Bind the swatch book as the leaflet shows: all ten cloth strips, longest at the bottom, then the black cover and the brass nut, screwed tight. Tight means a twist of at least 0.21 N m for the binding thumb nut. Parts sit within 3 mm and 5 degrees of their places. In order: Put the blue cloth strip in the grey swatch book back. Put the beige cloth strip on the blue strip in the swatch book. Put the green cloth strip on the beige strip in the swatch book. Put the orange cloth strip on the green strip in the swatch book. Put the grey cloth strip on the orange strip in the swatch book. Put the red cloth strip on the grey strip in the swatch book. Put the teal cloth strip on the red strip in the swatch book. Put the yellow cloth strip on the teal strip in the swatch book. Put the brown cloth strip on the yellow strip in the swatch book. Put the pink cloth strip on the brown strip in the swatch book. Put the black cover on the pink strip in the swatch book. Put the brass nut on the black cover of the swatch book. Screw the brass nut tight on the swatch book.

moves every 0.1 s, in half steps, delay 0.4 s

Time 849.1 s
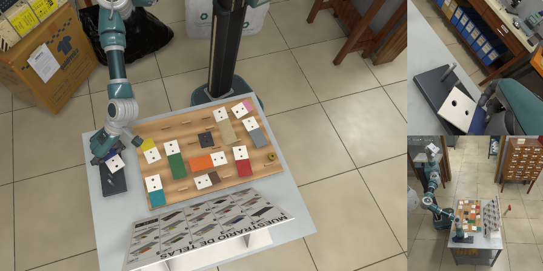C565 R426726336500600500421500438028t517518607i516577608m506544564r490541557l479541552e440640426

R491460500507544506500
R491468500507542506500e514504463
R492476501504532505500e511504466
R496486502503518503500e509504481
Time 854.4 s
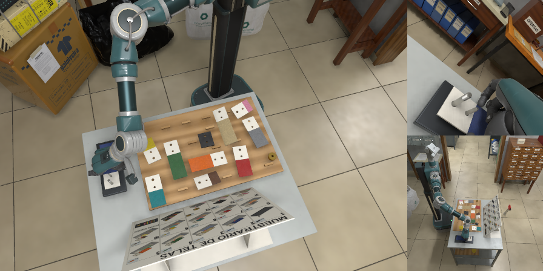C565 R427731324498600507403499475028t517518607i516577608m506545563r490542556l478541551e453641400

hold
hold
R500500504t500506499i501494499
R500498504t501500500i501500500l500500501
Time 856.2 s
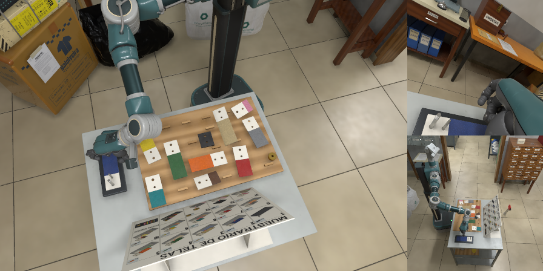C565 R434708328483597482402485514035t515512611i515582612m506543574r490541564l478540558e447639409

R570500534484550479500
R570502534487550477500r500500501
R568502535489550476500
R569500537490550474500
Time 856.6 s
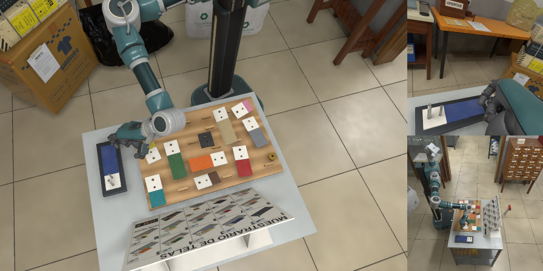C565 R450706335478593469415498553035t515512611i515582612m506543574r490541565l479539559e449639407

R571500536490550474500
R570500534491550475500
R570502534493550475500
R570502534492550473500
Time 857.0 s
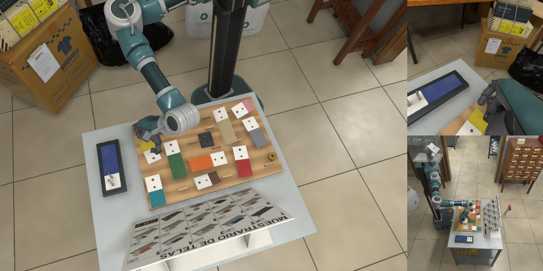C565 R463707341482593468438514577035t515512611i515582612m506543574r490541566l478539560e450639404

R569502537492550473500
R569502537494550472500
R568502535496550471500
R568502535496550471500
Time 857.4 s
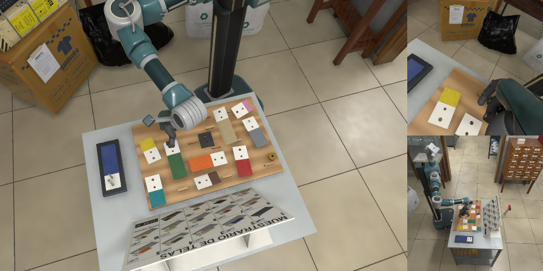C565 R480707349488594468479529593035t515512611i515582612m506543574r490541566l478539560e450639405

R568502535497550473500
R568502535501550473500
R568502533507550473500
R567504531512548473500
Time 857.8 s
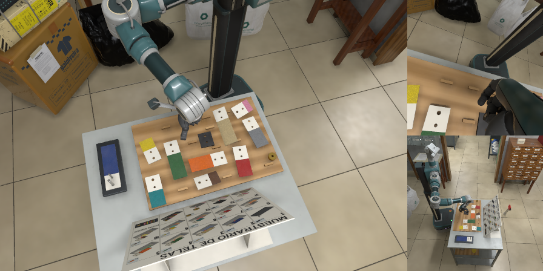C565 R493707355493594467516533593035t515512611i515582612m506543574r490541566l478539560e448638409

R564504530517548475500
R562508529523548479500
R558518526528548483500
R555530524527548486500
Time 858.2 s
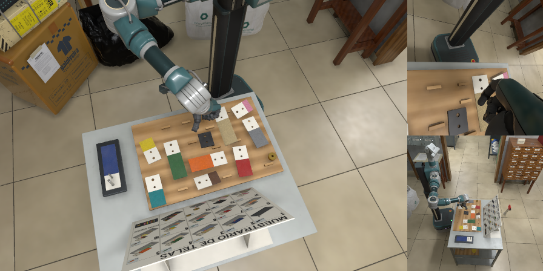C565 R507707362500596471554524581035t515512611i515582612m506543574r490541566l478539560e446638412

R546548519526548490500
R533562516526544495500
R520564511518534496500
R511556506508522499500e509510485
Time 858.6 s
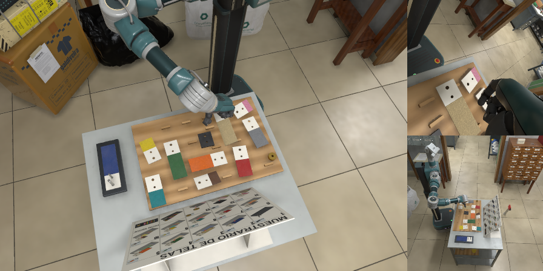C565 R520710368506599488581503558035t515512611i515582612m506543574r490541566l478539560e447638411

R504532505502512499500e504508494
R502510504
hold
hold
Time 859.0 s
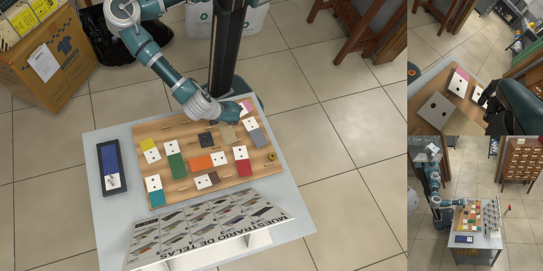C565 R526723370508600502594492532035t515512611i515582612m506543574r490541566l478539560e449639406

hold
hold
R503500503
hold
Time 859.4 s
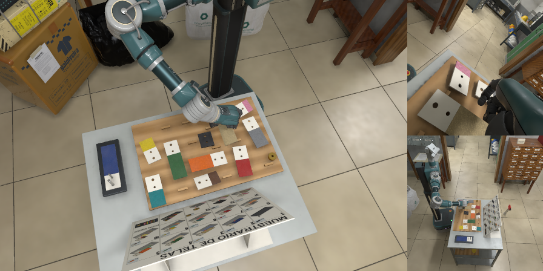C565 R527726370508600502595492529035t515512611i515582612m506543574r490541566l478539560e449640406

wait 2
R502510499
R503522497500502500500
R503526497
R502524499
R501520502
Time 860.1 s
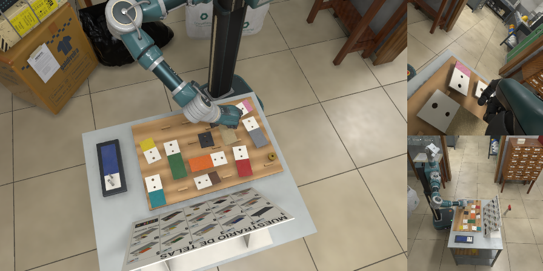C565 R527726370508600502595492529035t515512611i515582612m506543574r490541566l478539560e450640405

R503516501
R508508503500500496500
R514500507503500492500
R515496509503500492500
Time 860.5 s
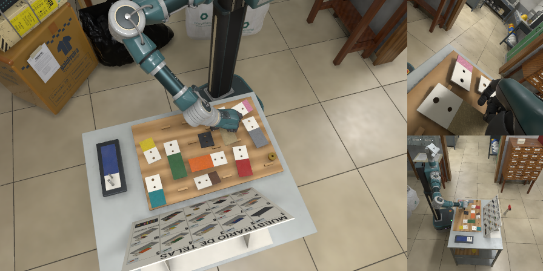C565 R527732369508600502596492528035t515512611i515582612m506543574r490541566l478539560e452641403

R514496507503500492500
R511496504
R503496503
R499492503497500503500
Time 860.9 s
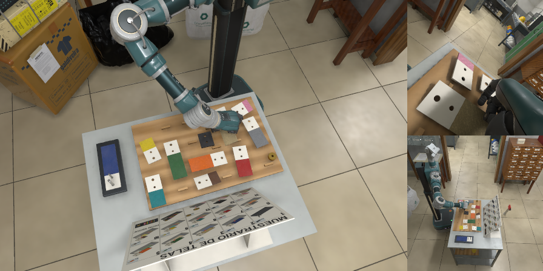C565 R529733370512599504595488528036t515512611i515582612m506543574r490541566l478539560e453642401

R495488502497500508500
R493482508496500511500
R490480518495500513500
R490486526494500516500
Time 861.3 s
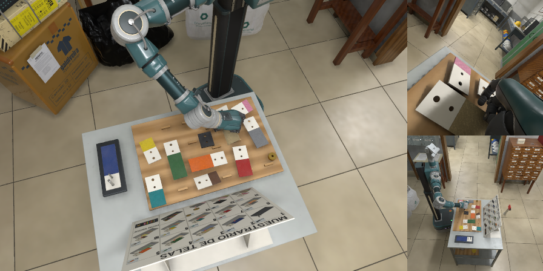C565 R531733370514599504595485528036t515512611i515582612m506543574r490541566l478539560e453642401

R491494528496502515500
R496498520498500510500
hold
R501498502500500500500
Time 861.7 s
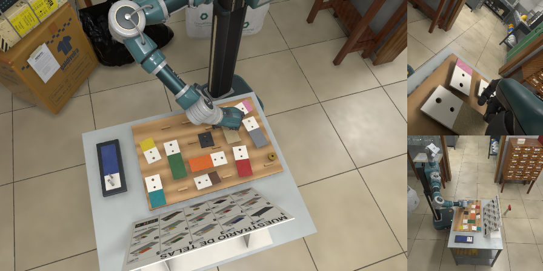C565 R528729373504600501596496529036t515512611i515582612m506543574r490541566l478539560e450640405

hold
R501500502
R502512504
R501522506
